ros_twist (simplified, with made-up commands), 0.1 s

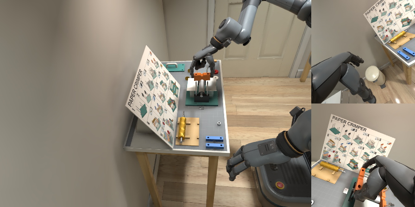R 597 -49 976, 2 31 -95, 99 -15 -3, 45, tips 16 5 123, 27 87 125, 6 45 63, -14 42 56. L 479 427 997, 0 0 -100, -100 -1 0, 96, tips 17 13 122, 29 -106 123, 6 -107 125, -18 -107 121. Base. Camera 642 777 1609, 17 -70 -69, -99 -10 -14

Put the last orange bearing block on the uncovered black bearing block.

right_twist: {linear: {x: 0.002, y: -0.001, z: -0.008}, angular: {x: 0.00, y: 0.00, z: 0.00}}
right_gripper: {position: 0.029}
right_thumb: {thumb_x: 0.000, thumb_y: 0.000, thumb_z: 0.000}
right_index: {index_x: 0.000, index_y: 0.000, index_z: 0.000}
right_middle: {middle_x: 0.000, middle_y: 0.000, middle_z: 0.000}
right_ring: {ring_x: 0.000, ring_y: 0.000, ring_z: 0.000}
left_twist: {linear: {x: 0.000, y: 0.000, z: 0.000}, angular: {x: 0.00, y: 0.00, z: 0.00}}
left_gripper: {position: 0.096}
left_thumb: {thumb_x: 0.000, thumb_y: 0.000, thumb_z: 0.000}
left_index: {index_x: 0.000, index_y: 0.000, index_z: 0.000}
left_middle: {middle_x: 0.000, middle_y: 0.000, middle_z: 0.000}
left_ring: {ring_x: 0.000, ring_y: 0.000, ring_z: 0.000}
cmd_vel: {linear: {x: 0.000, y: 0.000}, angular: {z: 0.00}}
